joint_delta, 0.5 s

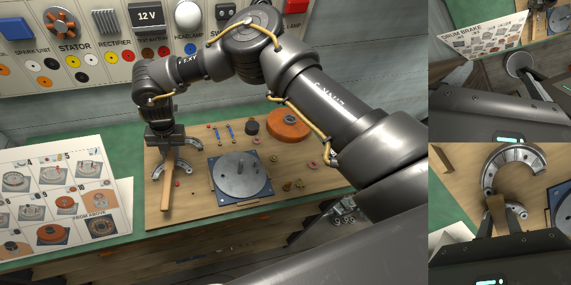R joints 97 -4 -119 75 -63 14 6, 552 -16 76, 0 0 -100, -27 -96 0, 29. L joints 0 138 35 118 -66 54 120, 372 342 497, 16 -15 -97, -55 -84 4, 110. Torso joints 738. Base. Head -18 50. Camera 123 -25 629, 61 -20 -77, -31 -95 0

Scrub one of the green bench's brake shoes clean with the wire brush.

R487429514448487507523471 L498501500499501500500500 B500500500
